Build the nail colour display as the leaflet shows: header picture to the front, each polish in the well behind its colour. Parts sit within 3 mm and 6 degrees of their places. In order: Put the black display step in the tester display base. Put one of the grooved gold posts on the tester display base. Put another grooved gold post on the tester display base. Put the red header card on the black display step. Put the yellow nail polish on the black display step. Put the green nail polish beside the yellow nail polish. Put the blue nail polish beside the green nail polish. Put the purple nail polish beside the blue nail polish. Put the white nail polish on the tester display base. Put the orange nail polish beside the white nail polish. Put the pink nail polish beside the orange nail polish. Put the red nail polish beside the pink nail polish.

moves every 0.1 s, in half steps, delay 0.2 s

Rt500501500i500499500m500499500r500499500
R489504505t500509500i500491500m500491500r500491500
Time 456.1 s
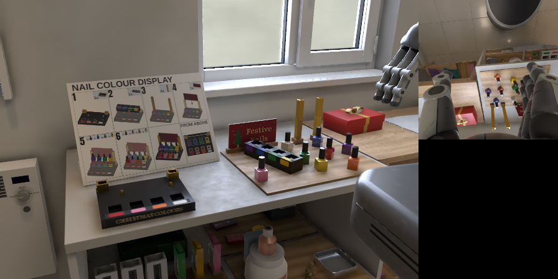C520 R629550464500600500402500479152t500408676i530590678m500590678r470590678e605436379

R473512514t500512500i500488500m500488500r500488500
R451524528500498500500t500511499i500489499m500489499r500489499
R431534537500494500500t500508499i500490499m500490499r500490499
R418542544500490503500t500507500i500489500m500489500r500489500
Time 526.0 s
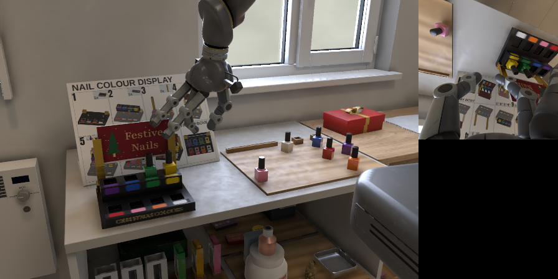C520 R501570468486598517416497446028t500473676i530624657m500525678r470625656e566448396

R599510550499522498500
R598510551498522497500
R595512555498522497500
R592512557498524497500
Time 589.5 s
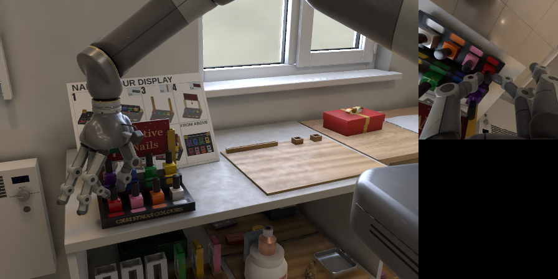C520 R444595430497600497436496424018t500478675i530595676m500519678r470604673e528481400

Ri500516489
R502496499i500511491r500510492
R502482499i500507494r500506495
R500464500
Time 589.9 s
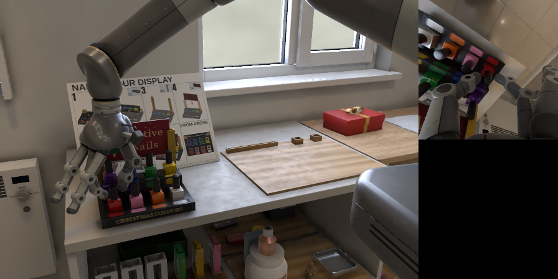C520 R444595430497600497436496424028t500473676i530618662m500524678r470620661e528481400

R500444500i500503498
R503430500
R515422497
R527422493
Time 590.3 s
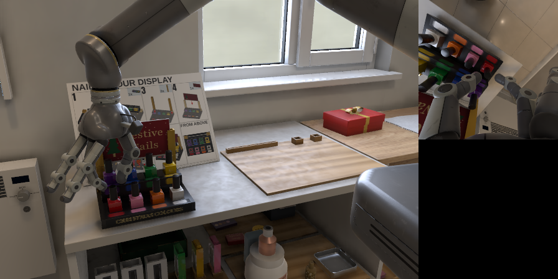C520 R444586430497600497436496424028t500473676i530625657m500524678r470624657e530475398

R545428488i500501498
R562440483
R570452482i500503497
R568462481
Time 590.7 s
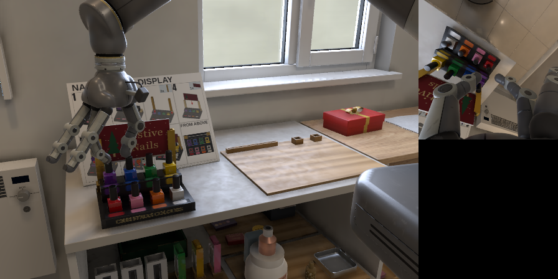C520 R451569428496600497436496424028t500473676i530622659m500524678r470624657e541462394

R551472486
R535482490
R517494496
hold
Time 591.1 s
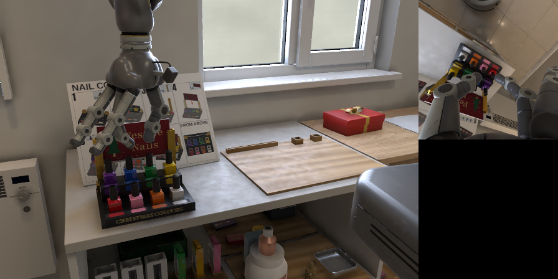C520 R464562425496600497436496424028t500473676i530622659m500524678r470624657e550452390

hold
R500500500
Rt500496500m500504500
Rt500488500m500512500
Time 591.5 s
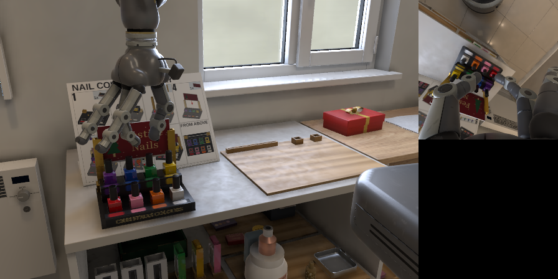C520 R466561424497600497436496424028t500473676i530622659m500524678r470624657e550452390

Rt500480500m500520500
Rt500474500m500525500
Rt500478500m500521500
Rt500485499
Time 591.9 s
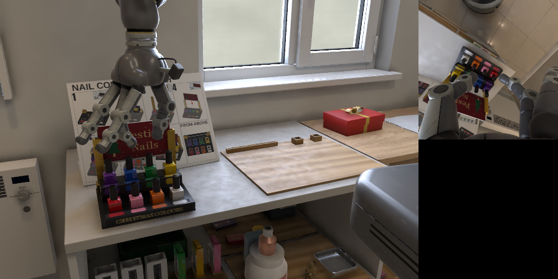C520 R466561424497600497436496424061t500458677i530622659m500542679r470624657e550452390

hold
hold
hold
Rt500499500
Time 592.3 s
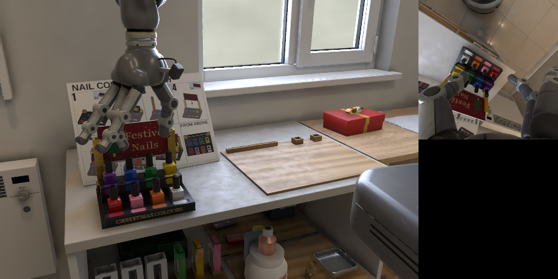C520 R466561424497600497436496424088t500443676i530622659m500555678r470624657e550452390

hold
hold
hold
hold
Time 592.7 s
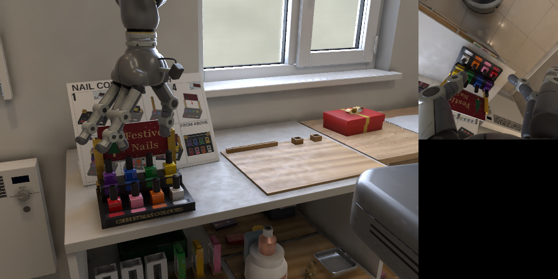C520 R466561424497600497436496424089t500443676i530622659m500555678r470624657e550452390

hold
hold
hold
hold
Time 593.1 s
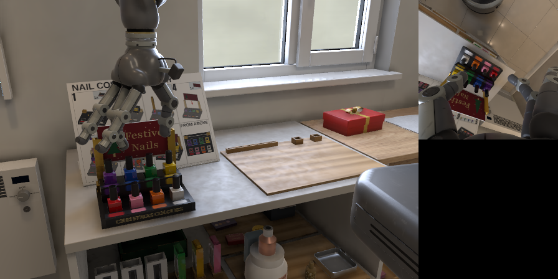C520 R466561424497600497436496424089t500442676i530622659m500555678r470624657e550452390

done
